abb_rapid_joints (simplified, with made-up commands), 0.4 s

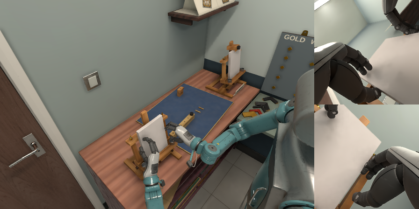R joints 43 12 -67 106 -54 -90 75, 559 -66 991, 80 -22 -56, 53 -18 83, 40, tips 15 19 125, 24 75 125, 7 74 126. L joints 80 33 -115 77 -100 -72 143, 615 81 1035, 87 -49 9, 31 39 -87, 40, tips 15 -20 124, 24 -74 125, 6 -75 125. Torso joints 297. Base. Camera 276 486 1696, 41 -65 -64, -87 -49 -6
T_ROB_R: MoveAbsJ [43.2,12.2,-67.0,105.6,-53.9,-89.6,75.2], v10, fine, tool0;
T_ROB_R: g_MoveTo 40.1;
T_ROB_R: Set_thumb [14.8,19.3,124.6];
T_ROB_R: Set_index [24.3,74.7,125.5];
T_ROB_R: Set_middle [6.8,74.2,125.7];
T_ROB_L: MoveAbsJ [80.2,32.8,-114.7,76.7,-99.7,-72.2,143.4], v10, fine, tool0;
T_ROB_L: g_MoveTo 39.9;
T_ROB_L: Set_thumb [15.2,-19.6,124.1];
T_ROB_L: Set_index [23.7,-74.3,125.1];
T_ROB_L: Set_middle [6.1,-74.6,125.5];
Set_torso [296.9];
Set_base [0.0,0.0,0.0];

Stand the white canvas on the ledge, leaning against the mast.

T_ROB_R: MoveAbsJ [42.7,13.7,-68.4,109.3,-54.2,-91.9,74.2], v40, fine, tool0;
T_ROB_R: g_MoveTo 40.6;
T_ROB_R: Set_thumb [15.0,19.7,124.6];
T_ROB_R: Set_index [24.2,74.8,124.5];
T_ROB_R: Set_middle [6.8,73.7,125.6];
T_ROB_L: MoveAbsJ [81.3,35.4,-116.2,80.6,-99.5,-73.2,142.3], v40, fine, tool0;
T_ROB_L: g_MoveTo 37.2;
T_ROB_L: Set_thumb [17.9,-21.9,125.1];
T_ROB_L: Set_middle [6.0,-74.0,124.7];
